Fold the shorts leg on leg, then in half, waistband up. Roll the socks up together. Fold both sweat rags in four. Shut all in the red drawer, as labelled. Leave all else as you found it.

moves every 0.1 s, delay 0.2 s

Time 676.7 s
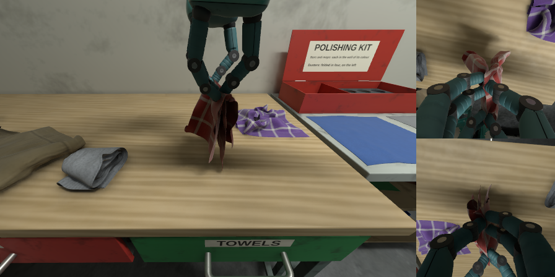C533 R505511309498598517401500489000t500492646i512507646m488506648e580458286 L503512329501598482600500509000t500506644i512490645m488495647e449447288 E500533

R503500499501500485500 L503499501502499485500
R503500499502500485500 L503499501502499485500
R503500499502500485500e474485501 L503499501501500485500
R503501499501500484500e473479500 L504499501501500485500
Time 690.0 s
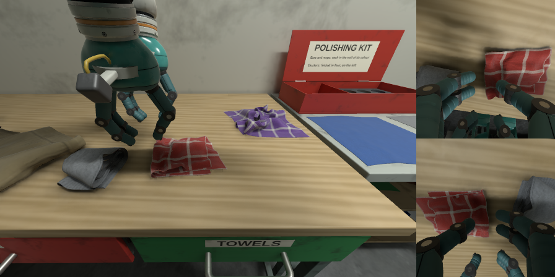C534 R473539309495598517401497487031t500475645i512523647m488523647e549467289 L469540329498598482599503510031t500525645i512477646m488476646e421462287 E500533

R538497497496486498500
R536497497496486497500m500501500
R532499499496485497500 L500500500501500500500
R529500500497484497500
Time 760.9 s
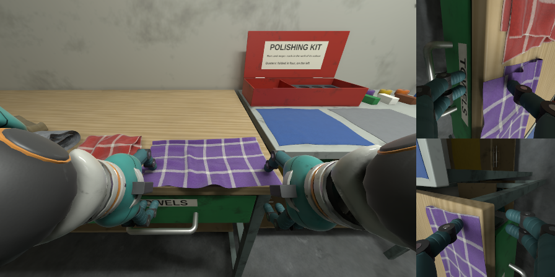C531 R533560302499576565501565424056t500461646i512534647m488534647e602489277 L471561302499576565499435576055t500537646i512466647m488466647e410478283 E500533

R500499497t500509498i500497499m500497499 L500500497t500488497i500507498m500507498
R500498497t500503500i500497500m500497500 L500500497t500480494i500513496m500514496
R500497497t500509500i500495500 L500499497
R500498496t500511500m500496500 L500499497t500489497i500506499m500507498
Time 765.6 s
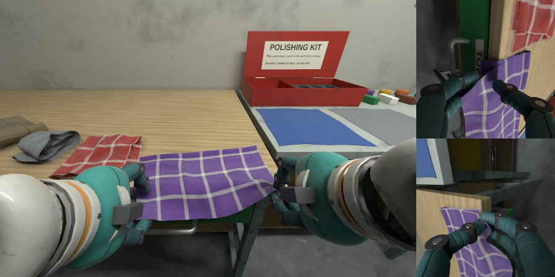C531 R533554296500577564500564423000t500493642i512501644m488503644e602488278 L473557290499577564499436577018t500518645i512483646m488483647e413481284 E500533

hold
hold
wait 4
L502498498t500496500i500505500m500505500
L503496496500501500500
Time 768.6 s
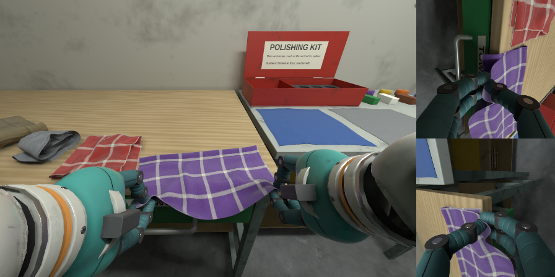C531 R533553296500577564501564423000t500493642i512501644m488503644e602487278 L475552287500577564500436577000t500505646i512498647m488497648e415481285 E500533

R501481506 L497483514498500500500
R500481507498500500500 L497483514
R500482508497500500500 L498482514498500500500
R500482509497500500500 L498482514497500500500
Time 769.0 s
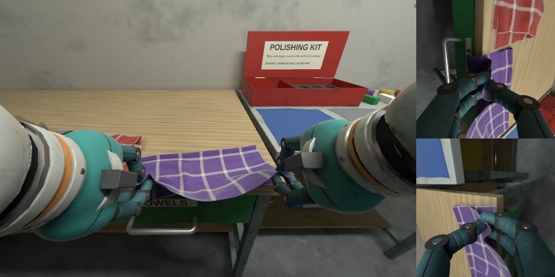C531 R533545299500578562501562422000t500493642i512501643m488503644e603481278 L473546293499578562499438578000t500505646i512498647m488497648e411473285 E500533

R501482509497500500500 L498482514497500500500e491476496
R500482509496500500500 L499483513496500500500e492477496
R500482510497500500500 L499483514496500500500e492479495
R500483510497500500500 L499483514496500500500e492480494
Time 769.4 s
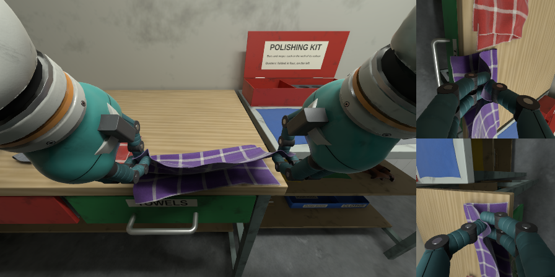C531 R533537302499581558501558419000t500493642i512501643m488503644e605473279 L472538298499581559499441581000t500506646i512498647m488497647e407463283 E500533

R500483510496500500500i500491496 L499482513497500500500e493481494
R500482511496500500500 L499482513497500500500e494482494
R500483510497500500500m500489495 L499483513496500500500
R500482511497500500500 L499482513496500500500
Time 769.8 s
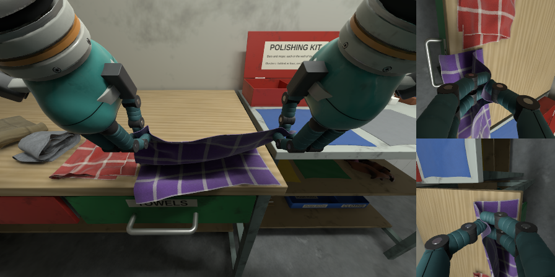C531 R533530307500584554501554416000t500493642i512501644m488503644e606466278 L472531304499584555499445584000t500506646i512498647m488497647e404454280 E500533

R500482511497500500500t500513494 L499481513497500500500
R500482511497500500500i500491495 L499481512497500500500
R500482512497500500500m500488495 L499482512497500500500
R500481512497500500500i500490495 L500482512497500500500
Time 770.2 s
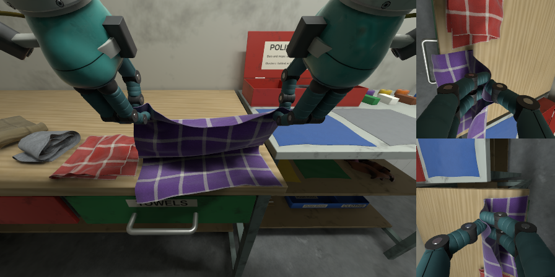C531 R533522311500587550501550413000t500493642i512500644m488503644e606460278 L471523310499587550499450587000t500506646i512498647m488497647e401448278 E500533

R500481512497500500500t500513493 L500481512497500500500
R500481513497500500500t500514493e497485500 L499481512497499500500e500487496
R500481512497500500500 L499481511497499500500e501487496
R500481512497500500500m500487494 L500481511497500500500
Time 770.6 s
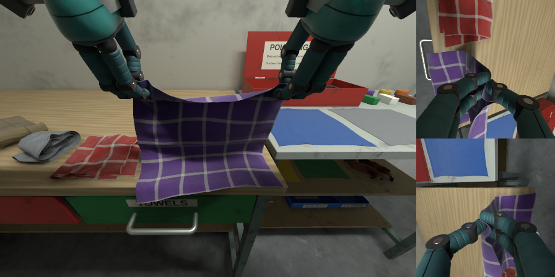C531 R533514316500589545501545411000t500493642i512500644m488503645e606454277 L471515315500589546499454589000t500506646i512498647m488497647e400443276 E500533

R500481512497500500500i500489495 L500480511497500500500i500518490
R499482511497500500500 L499482510497500500500
R499480510498500500500 L500481510498500500500
R500480510498500500500 L500480509498500500500
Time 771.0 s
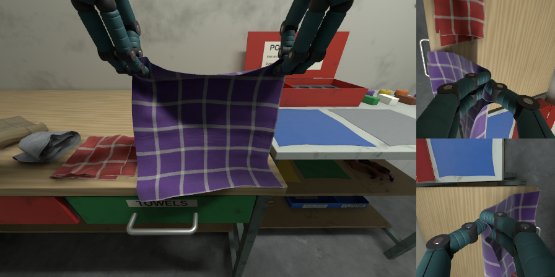C531 R533506321500591541501541409000t500493643i512500644m488503645e605449277 L471507320499591542499458591000t500506646i512498647m488497647e401438275 E500533

R500480509t500515492 L500479509498500500500
R500481509499500500500 L500480509498500500500
R500484507499500500500 L500484507
R500489505499500500500 L500489504499500500500
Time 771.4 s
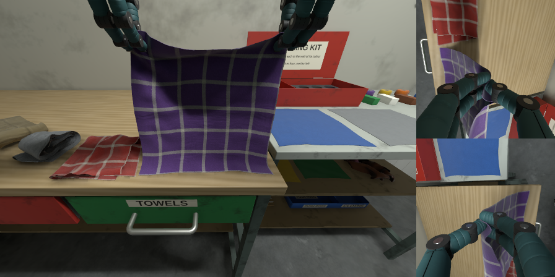C531 R533497325499592539501539408000t500493643i512500644m488503645e603445277 L471498324500592539499461592000t500506646i512498647m488498647e402435274 E500533

R500494503 L500495502
L500498501
L500500500
hold
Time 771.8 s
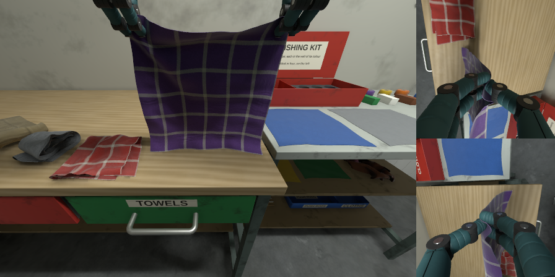C531 R533493327499593537501537407000t500493643i512500644m488503645e602444278 L471494325500593538499462593000t500506646i512498647m488498647e403434274 E500533

hold
hold
hold
hold
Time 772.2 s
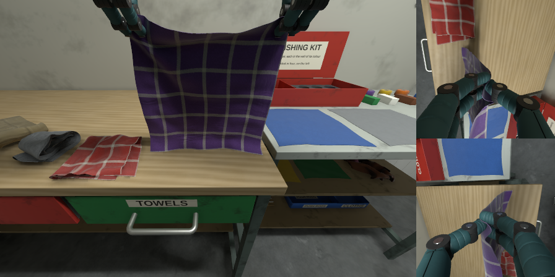C531 R533493327499593538501538407000t500493643i512500644m488503645e602444278 L471494325500593538499462593000t500506646i512498647m488498647e403434274 E500533

hold
hold
hold
R500494499498500500500 L500495500499500500500
R501489499497500500500 L499490501497500500500
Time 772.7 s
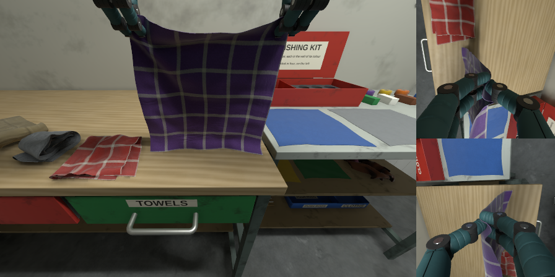C531 R533493327499593538501538407000t500493643i512500644m488503645e602444278 L471494325500593538499462593000t500506646i512498647m488498647e403434274 E500533

R501486499497500499500 L499487501497500500500
R501487499497500499500 L499487501497500500500
R501487500497500500500 L499487501497500500500
R501488500497499500500 L499489501497500500500e503493499
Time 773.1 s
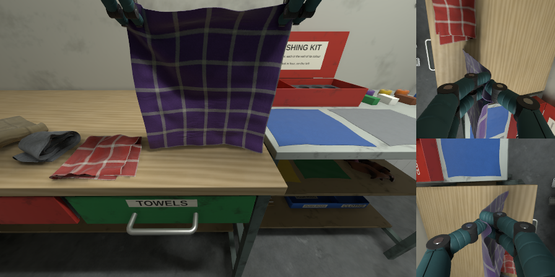C531 R533489327500594534501534406000t500493643i512500644m488503645e601442278 L471490326500594535499465594000t500506646i512498647m488498647e403433273 E500533

L500493500
R500498499 L500497500499500500500
hold
L500500500
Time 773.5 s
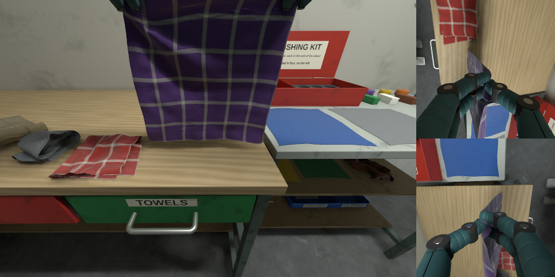C533 R535485325500595531501531405000t500493643i512500644m488503645e601440276 L472486325500595531499469595000t500506646i512498647m488498647e405430272 E500533

hold
hold
R501501501 L500501501
hold
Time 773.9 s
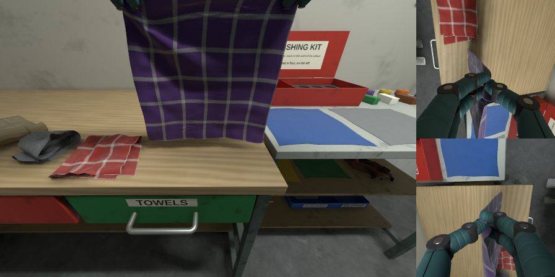C533 R535485325500595531501531405000t500493643i512500644m488503645e601440276 L472486325500595531499469595000t500506646i512498647m488498647e405430272 E500533

hold
hold
hold
hold
